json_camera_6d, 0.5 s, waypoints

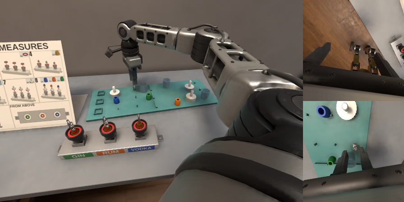R -84 -98 618, 0 76 65, -43 -58 69, 28. L -473 72 75, 0 76 65, 68 -48 56, 110. Base. Head -47 41. Camera 1282, 0 -76 -65
{"right": {"position": [-0.084, -0.098, 0.618], "rotation": [-0.904, 0.278, -0.325, -0.428, -0.582, 0.691], "gripper": 0.028}, "left": {"position": [-0.473, 0.072, 0.075], "rotation": [-0.736, -0.441, 0.513, 0.677, -0.480, 0.558], "gripper": 0.110}, "base": [0.000, 0.000, 0.000], "head": [-0.826, 0.709]}

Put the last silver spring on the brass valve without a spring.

{"right": {"position": [-0.084, -0.074, 0.645], "rotation": [-0.908, 0.275, -0.317, -0.419, -0.591, 0.689], "gripper": 0.028}, "left": {"position": [-0.473, 0.072, 0.075], "rotation": [-0.736, -0.441, 0.513, 0.677, -0.480, 0.558], "gripper": 0.110}, "base": [0.000, 0.000, 0.000], "head": [-0.826, 0.709]}
